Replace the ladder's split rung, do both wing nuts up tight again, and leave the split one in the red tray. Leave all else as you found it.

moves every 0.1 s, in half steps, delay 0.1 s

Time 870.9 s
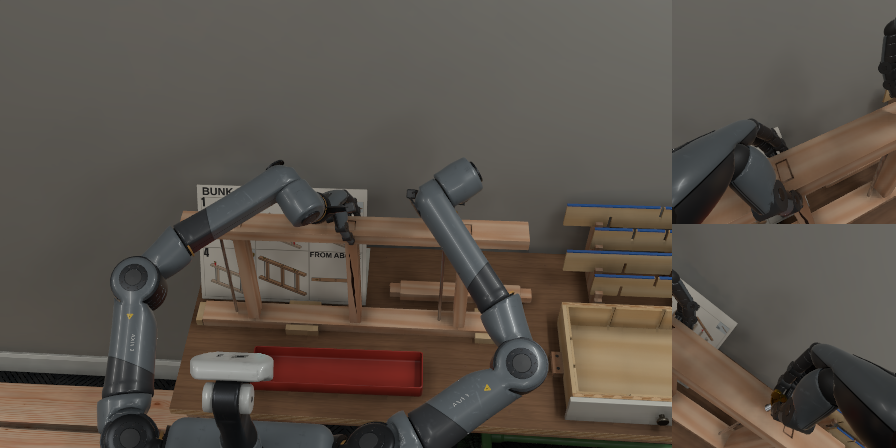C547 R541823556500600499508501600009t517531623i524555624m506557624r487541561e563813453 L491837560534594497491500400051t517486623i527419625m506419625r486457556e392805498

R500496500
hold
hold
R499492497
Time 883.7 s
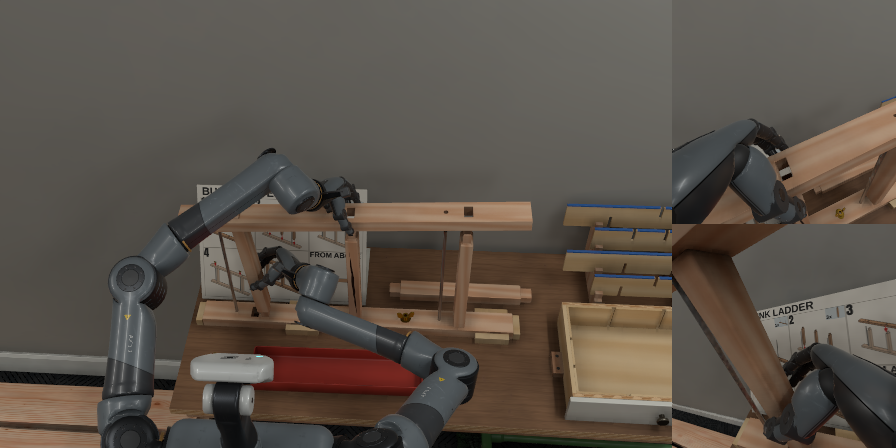C547 R435879565421561507509500600050t517513624i526579625m506580625r487540566e540858478 L490827560539592496492499400064t517493624i527413625m506413625r487460566e392803497

Rt501513498i500494499m500494498r500500498 Lt500496500i500498500m500499500
Rt502523495i499489498m500490497r500500497 Lt500496500
Rt502531491i499483497m500484496r500500497 Lt500496500
Rr500500497 Lt500496500
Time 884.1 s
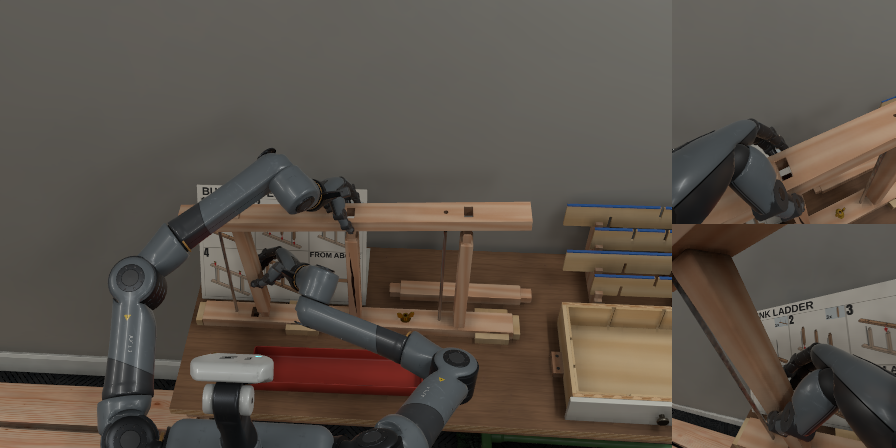C547 R435879565421561507509500600039t517520623i526575624m506575624r487540564e540858478 L490827560539592496492499400060t517489624i527412625m506412625r487460566e392803497

Rt503530491i499483497m500485496r500500497 Lt500496500
Rt503528492i499485497m500486496r500500497
R500500500500498500500t502524494i499487498m500487497r500500497 Lt500497500
Rt502520496i499489498m500490498 Lt500497500
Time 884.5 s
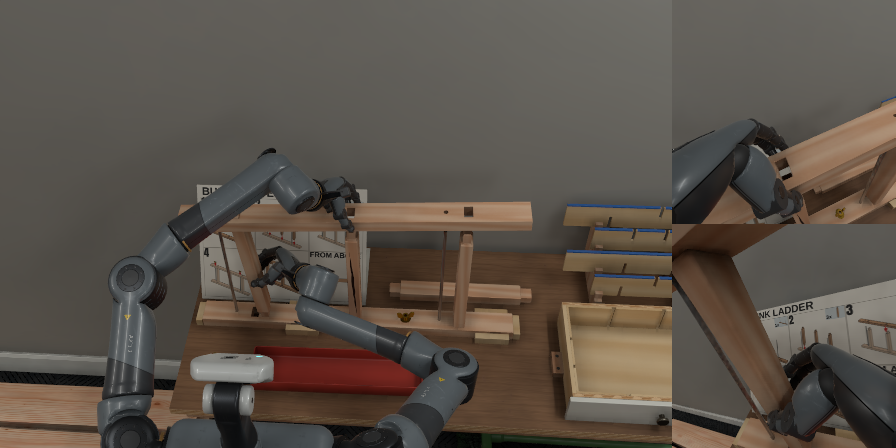C547 R435879565421561507509500600038t517520623i526575625m506575624r487540560e540858478 L490827560539592496492499400056t517485624i527412625m506412625r487460566e392803497

Rt501516496i499491498m500492498r500501497
Rt501513498i499493499m500493499 Lt500501500
Rt501510498i500494499m500495499 Lt500490498i500506500m500507499r500500499
Rt501511498r500501499 Lt501477495i499513500m500513498r500500497
Rt501512498i499493499m500494499 Lt502469491i499517499m500517497
Rt501515497i499492499m500493498r500502499 Lt503470492r500500497
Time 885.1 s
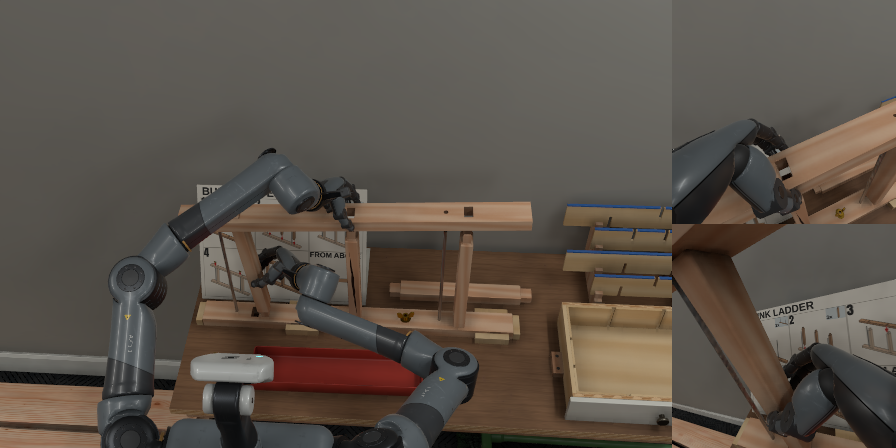C547 R435879565421561507509500600039t517519623i526575625m506575624r487541557e540858478 L490827560539592496492499400052t517482623i527413625m506413624r487460565e392803497

Rt501516497i499491499m500492498 Lt503469491i499517498m500517497r500500497
Lr500500497
Lr500500497
Rm500493498 Li499517499m500517497r500500497
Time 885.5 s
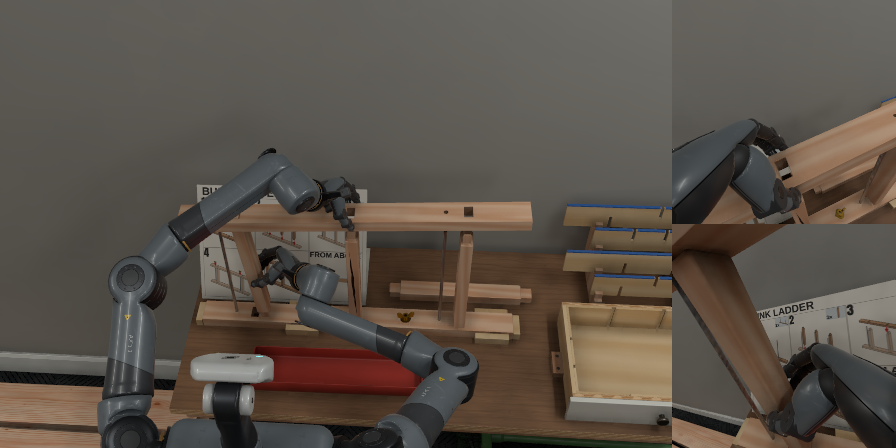C547 R435879565421561507509500600039t517519623i526575625m506575624r486543556e540858478 L490827560539592496492499400051t517481623i527414625m506414624r487460561e392803497

R498498499
R496496498499500502500t501514497i499492498 L500498500
R494494500500500504500 L500496500r500499499
R492492499502500505500 L500494500501500503500
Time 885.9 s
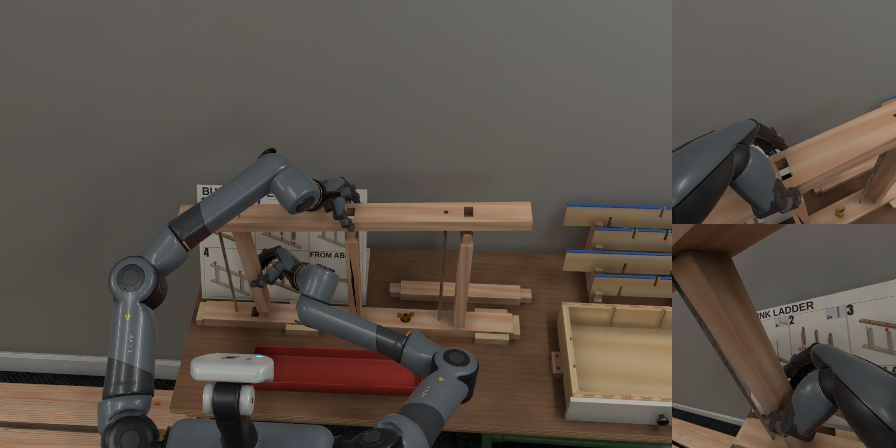C547 R435879565421561507509501600039t517519623i526574625m506575624r486543556e540858478 L490827560539592496492499400051t517481623i527414625m506414624r487460558e392803497

R493490501502500505500t502516497
R494488500t502519496i499491498m500492498 L501492498r500499499
R494488500500500504500t502520496i499490498m500491498 L501492498501500503500
R494488500500500504500 L501492498
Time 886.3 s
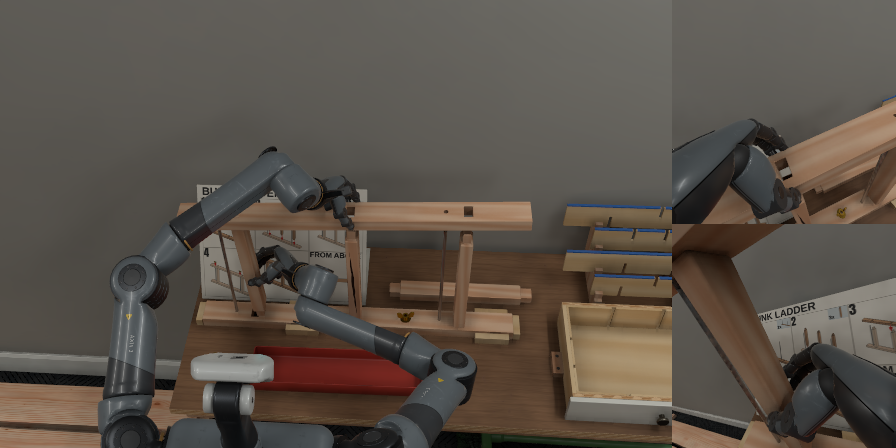C547 R434877565419558507509500600039t517519623i526574624m506575624r486543556e539859478 L490826560538592496492499400051t517482623i527414625m506414624r487459558e393802497

R496492500502500505500 L501492498
R494490500t502519496
R496492498501500503500 L499494497502500501500
R496492498501500503500t502518497i499491499 L499494497
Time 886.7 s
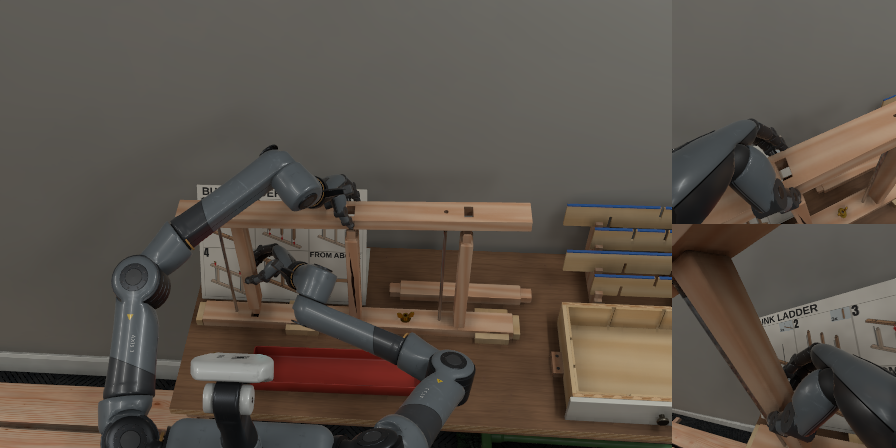C547 R432876565417556507509500600039t517519623i526574624m506575624r486543556e538860478 L491825560537593496492499400051t517482623i527414625m506414624r487458557e394802497

Re502496501
L499496497500500500500
Rt502516497m500492498
Rt502514497i499492498m500493498
